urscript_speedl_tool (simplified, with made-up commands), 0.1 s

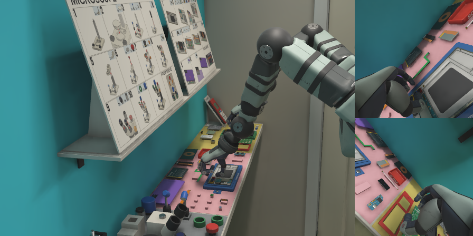R 211 504 1514, 0 100 -1, -96 0 29, 20, tips 14 16 91, 14 62 91, 5 36 62, -9 34 56. L 85 570 1237, 0 100 0, 97 0 -23, 11, tips 14 -23 91, 15 -56 91, 6 -37 62, -8 -34 55. Base. Camera 591, -1 28 96, 100 5 0

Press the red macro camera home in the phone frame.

right: speedl(in_tool([0.000, 0.000, 0.000, 0.00, 0.00, 0.00]), a=5)
right: rq_move(191)
right: set_thumb([0.000, 0.000, 0.000])
right: set_index([0.000, 0.000, 0.000])
right: set_middle([0.000, 0.000, 0.000])
right: set_ring([0.000, 0.000, 0.000])
left: speedl(in_tool([0.004, -0.030, -0.032, 0.17, 0.04, -0.05]), a=5)
left: rq_move(220)
left: set_thumb([0.000, 0.000, 0.000])
left: set_index([0.000, 0.000, 0.000])
left: set_middle([0.000, 0.000, 0.000])
left: set_ring([0.000, 0.000, 0.000])
set_base([0.000, 0.000, 0.00])
